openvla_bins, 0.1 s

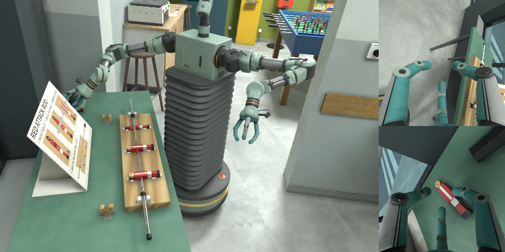R -659 -119 1680, -72 68 13, 61 51 61, 49, tips 0 -33 147, 28 16 147, -28 17 147. L 243 56 1325, -26 94 -22, -17 -27 -95, 49, tips 0 32 147, 28 -16 147, -28 -16 147. Base. Camera 1695, 6 -85 -53

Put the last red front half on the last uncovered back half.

125 132 129 128 128 128 88 128 128 128 128 128 128 128 128 128 128 128 128 128 128 128 89 128 128 128 128 128 128 128 128 128 128 128 128
